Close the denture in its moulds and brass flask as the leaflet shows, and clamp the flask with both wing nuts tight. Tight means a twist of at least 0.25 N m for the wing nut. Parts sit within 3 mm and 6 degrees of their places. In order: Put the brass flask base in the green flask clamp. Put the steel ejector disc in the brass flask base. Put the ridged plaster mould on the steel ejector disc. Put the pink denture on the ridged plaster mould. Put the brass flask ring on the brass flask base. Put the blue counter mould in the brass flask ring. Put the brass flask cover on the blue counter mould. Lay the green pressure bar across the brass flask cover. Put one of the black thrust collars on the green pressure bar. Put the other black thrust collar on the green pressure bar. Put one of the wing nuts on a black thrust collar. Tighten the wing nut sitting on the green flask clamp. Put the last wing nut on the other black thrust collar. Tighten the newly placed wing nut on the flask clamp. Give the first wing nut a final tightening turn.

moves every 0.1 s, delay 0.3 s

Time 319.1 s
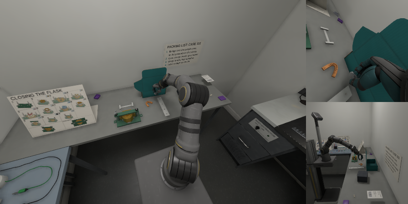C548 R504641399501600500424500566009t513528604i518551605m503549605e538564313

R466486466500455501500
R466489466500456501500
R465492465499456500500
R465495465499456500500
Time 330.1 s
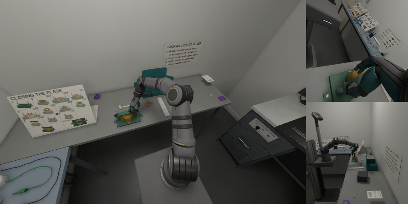C548 R469646358500600501434501425048t506507604i518568606m503568605e528571320

Rt506512500
R497500500t504514500
R500500499t502516500
R503500497t501517500
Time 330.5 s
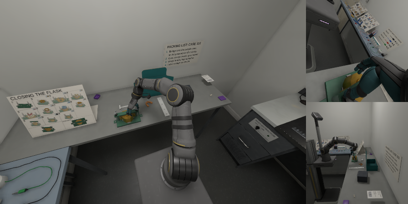C548 R465646355500600500434501425054t513501604i518568606m503568605e527571320

R503499496t501518500
R502499496t500517499
Rt499516499
hold
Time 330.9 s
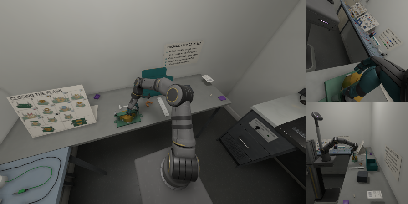C548 R466646355500600500434500425049t515506605i518568606m503568605e527571320

R500500501t497505499
Rt498494500
Rt498490501
Rt498488501
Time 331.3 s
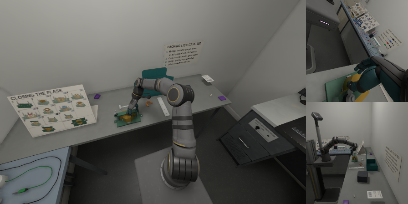C548 R466646355500600500434500425033t515522604i518568606m503568605e528570320

Rt498487501
R504500503t498502500i500495499m500495500
R510500505
R514500510500507500500i500495500
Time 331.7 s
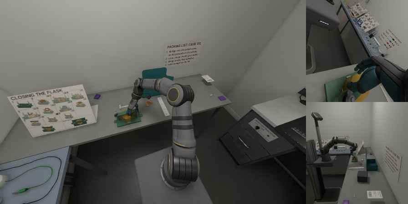C548 R466646355500600500434500425038t515517604i518568606m503568605e527570320

R516500514500520501500t498502500i500496500m500495500
R510500520500533501500t499501500i500496500m500495500
R503500525500541500500t499501500i500495500
R497500524500536500500t500502500i500496500m500495500
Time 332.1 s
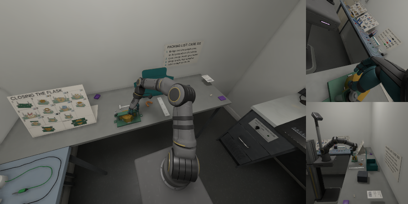C548 R469646357500600500429500430027t514523604i518562605m503563605e530570320

R496500516500524500500i500496500m500495500
R498500508500516500500t500502500i500496500
R499499502500515500500t500502500i500496500m500495500
R500499500500522500500t500503500i500496500m500495500
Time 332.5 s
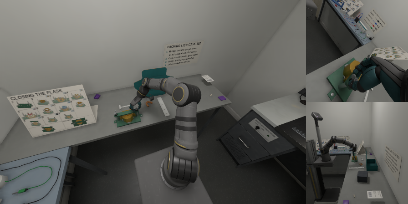C548 R470646364500600500407500462020t513524604i518557605m503556605e532567317

R500499499501529500500i500496500m500495500
R500500499501534500500t499503500i500496500m500497500
R500500499501536500500t499501500i500495500m500501500
R500500499500537501500t500499500i500495500
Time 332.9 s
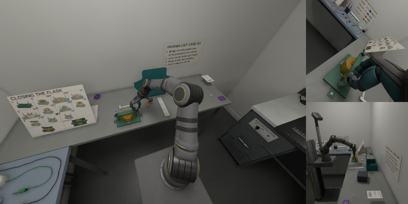C548 R469646364500600500401500483013t513526604i518552605m503552605e533563314

R499500500500537501500t501503499i500498499m500497499
R499500500500538500500t502510497i499496498m501494498
R499500501500538500500t501512497i499495497
R499500501500538500500t501513497i499494498m500494498
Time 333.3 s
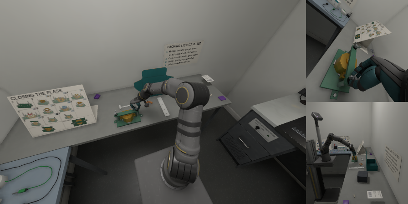C548 R469646364500600500403500523012t512525604i518548606m503552606e532557306

R499500501500538500500t503513496m500493497
R499500502500536500500t504515495i499494498m500492497
R500500502500534500500t504516494i499493497m500491496
R500500502500532500500t505517494i500492497
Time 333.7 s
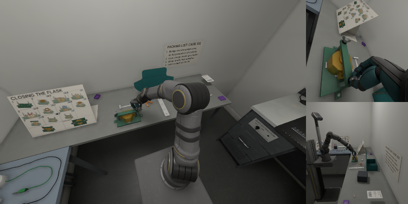C548 R468646364500600500421500561009t511527604i518547604m503552606e525552299

R500500502500531500500
R500499503500531500500e458502473
R500500503501532500500i499495498m501490496
R501500503501535499500e453510471
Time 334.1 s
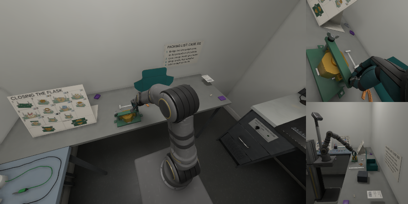C548 R468646364500600499448501585008t510528604i518545604m503552606e513550291

R501499503501537499500
R501499504501538499500t508517494i499497499
R502499504501539500500
R502498504501539500500
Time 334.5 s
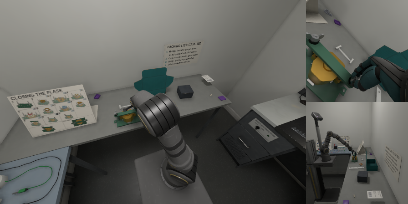C548 R468647364500600499481501598008t509528604i518544604m504553606e500552282

R502499504501539500500t510518493i500497498
R502499503500539500500e464531489
R503499503500539500500
R503499503500539500500
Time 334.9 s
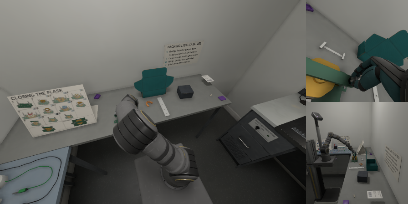C548 R468646365500600500522500597008t508528604i517544604m504553606e487559275

R503499502500534499500t512519493i499499500m499489495
R503499502500526499500
R503499501499518500500
R503499501499513500500t514519493m500488495
